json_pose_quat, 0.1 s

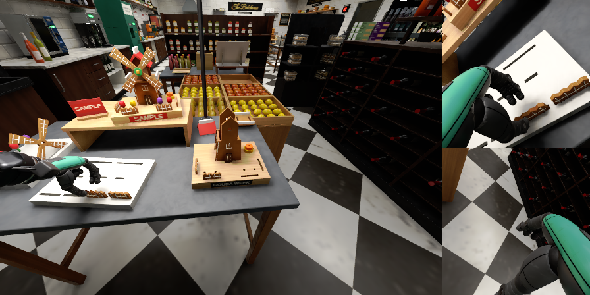R 278 -487 293, 1 0 -100, 78 -62 1, 96, tips 15 -12 123, 21 106 124, 4 106 125, -13 107 122, -28 104 102. L 462 364 78, 0 -1 -100, -99 13 0, 28, tips 15 -25 125, 24 -68 126, 6 -68 125, -10 -41 65, -21 -39 59. Base. Head -4 30. Camera 163 -7 450, 77 -7 -63, -8 -100 1
{"right": {"position": [0.278, -0.487, 0.293], "rotation": [0.002, 0.901, 0.434, 0.002], "gripper": 0.096, "thumb": [0.015, -0.012, 0.123], "index": [0.021, 0.106, 0.124], "middle": [0.004, 0.106, 0.125], "ring": [-0.013, 0.107, 0.122], "little": [-0.028, 0.104, 0.102]}, "left": {"position": [0.462, 0.364, 0.078], "rotation": [0.004, 0.661, -0.751, 0.002], "gripper": 0.028, "thumb": [0.015, -0.025, 0.125], "index": [0.024, -0.068, 0.126], "middle": [0.006, -0.068, 0.125], "ring": [-0.010, -0.041, 0.065], "little": [-0.021, -0.039, 0.059]}, "base": [0.000, 0.000, 0.000], "head": [-0.078, 0.517]}

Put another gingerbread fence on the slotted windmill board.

{"left": {"position": [0.462, 0.363, 0.070], "rotation": [0.007, 0.661, -0.751, -0.001], "gripper": 0.022, "thumb": [0.015, -0.030, 0.125], "index": [0.024, -0.064, 0.126], "middle": [0.006, -0.064, 0.125]}}
